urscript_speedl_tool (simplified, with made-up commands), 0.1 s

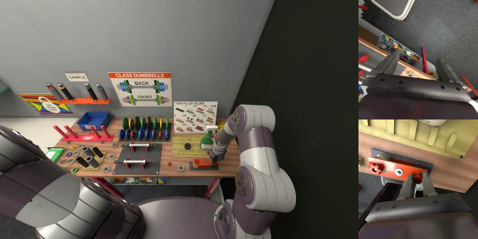R 216 711 356, 0 100 1, 91 0 42, 25. L -402 637 141, 1 100 0, -91 0 -42, 94. Base. Camera 1540, 0 70 71, 100 0 0

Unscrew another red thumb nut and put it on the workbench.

right: speedl(in_tool([-0.003, 0.002, -0.002, 0.00, -0.01, -0.17]), a=5)
right: rq_move(255)
left: speedl(in_tool([0.000, 0.000, 0.000, 0.00, 0.00, 0.00]), a=5)
left: rq_move(0)
set_base([0.000, 0.000, 0.00])
